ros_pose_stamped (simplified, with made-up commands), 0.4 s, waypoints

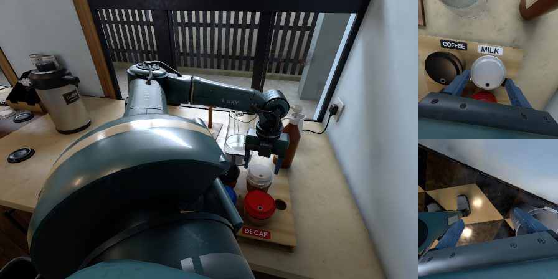R 91 -360 488, 0 -1 -100, 2 -100 1, 110. L 359 438 991, 1 -1 -100, 79 -61 1, 79. Base. Head 70 36. Camera 59 82 1418, 28 76 -59, 94 -34 0
right_pose: {position: {x: 0.0911, y: -0.3596, z: 0.4880}, orientation: {x: 1.000, y: 0.010, z: 0.001, w: 0.007}}
right_gripper: {position: 0.1100}
left_pose: {position: {x: 0.3589, y: 0.4380, z: 0.9914}, orientation: {x: 0.897, y: 0.442, z: 0.001, w: 0.005}}
left_gripper: {position: 0.0790}
base: {forward: 0.0000, left: 0.0000, turn_left: 0.000}
head: {pan: 1.221, tilt: 0.637}

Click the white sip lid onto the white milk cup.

right_pose: {position: {x: 0.0911, y: -0.3596, z: 0.4879}, orientation: {x: 1.000, y: 0.010, z: 0.001, w: 0.007}}
left_pose: {position: {x: 0.3577, y: 0.4377, z: 0.9804}, orientation: {x: 0.897, y: 0.442, z: 0.002, w: 0.001}}
left_gripper: {position: 0.0772}
base: {forward: 0.0001, left: 0.0000, turn_left: 0.000}
